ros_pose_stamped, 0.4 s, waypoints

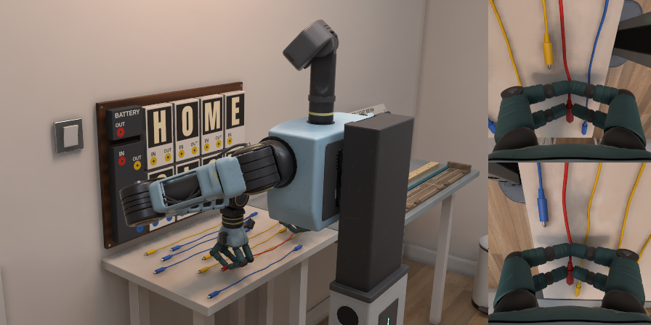R 276 -267 23, 0 0 -100, 100 4 0, 0, tips 19 -4 106, 19 6 107, -19 10 107, -19 -9 107. L 276 64 23, 0 0 -100, -100 1 0, 0, tips 19 4 107, 19 -5 106, -19 -10 107, -19 10 106. Base. Camera -662 1184 741, 60 -75 -27, -78 -63 1
right_pose: {position: {x: 0.2760, y: -0.2669, z: 0.0231}, orientation: {x: -0.693, y: -0.721, z: 0.000, w: 0.003}}
right_gripper: {position: 0.0000}
right_thumb: {thumb_x: 0.0186, thumb_y: -0.0040, thumb_z: 0.1063}
right_index: {index_x: 0.0186, index_y: 0.0059, index_z: 0.1066}
right_middle: {middle_x: -0.0186, middle_y: 0.0103, middle_z: 0.1066}
right_ring: {ring_x: -0.0186, ring_y: -0.0094, ring_z: 0.1067}
left_pose: {position: {x: 0.2761, y: 0.0639, z: 0.0230}, orientation: {x: 0.704, y: -0.710, z: -0.001, w: 0.000}}
left_gripper: {position: 0.0000}
left_thumb: {thumb_x: 0.0186, thumb_y: 0.0045, thumb_z: 0.1066}
left_index: {index_x: 0.0186, index_y: -0.0053, index_z: 0.1065}
left_middle: {middle_x: -0.0186, middle_y: -0.0099, middle_z: 0.1067}
left_ring: {ring_x: -0.0186, ring_y: 0.0098, ring_z: 0.1065}
base: {forward: 0.0000, left: 0.0000, turn_left: 0.000}

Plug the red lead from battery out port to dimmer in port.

right_pose: {position: {x: 0.3446, y: -0.2017, z: 0.0918}, orientation: {x: -0.548, y: -0.832, z: -0.085, w: -0.001}}
right_thumb: {thumb_x: 0.0186, thumb_y: 0.0079, thumb_z: 0.0952}
right_index: {index_x: 0.0186, index_y: -0.0131, index_z: 0.0875}
right_middle: {middle_x: -0.0186, middle_y: -0.0090, middle_z: 0.0888}
right_ring: {ring_x: -0.0186, ring_y: 0.0099, ring_z: 0.0878}
left_pose: {position: {x: 0.3316, y: 0.0803, z: 0.0953}, orientation: {x: 0.554, y: -0.832, z: 0.000, w: -0.003}}
left_gripper: {position: 0.0005}
left_thumb: {thumb_x: 0.0186, thumb_y: -0.0086, thumb_z: 0.0947}
left_index: {index_x: 0.0186, index_y: 0.0132, index_z: 0.0876}
left_middle: {middle_x: -0.0186, middle_y: 0.0095, middle_z: 0.0884}
left_ring: {ring_x: -0.0186, ring_y: -0.0088, ring_z: 0.0883}
